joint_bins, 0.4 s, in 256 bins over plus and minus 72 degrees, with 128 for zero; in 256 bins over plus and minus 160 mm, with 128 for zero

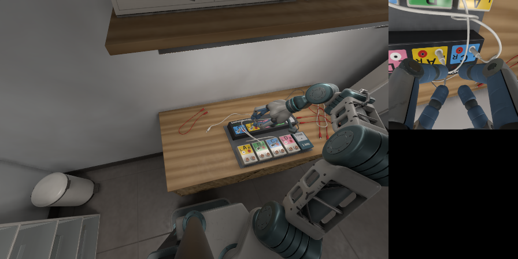R joints -44 0 37 76 -60 59 -43, 349 526 144, -38 26 -89, -68 57 46, 28, tips 0 -24 157, 24 0 157, 0 24 158, -24 0 158. Torso joints 523. Base. Head 78 60. Camera -46 228 698, 10 49 -87, 98 -21 0

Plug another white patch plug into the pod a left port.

111 125 111 143 153 131 168 45 128 128 128 128 128 128 128 128 128 128 128 128 128 128 128 128 128 128
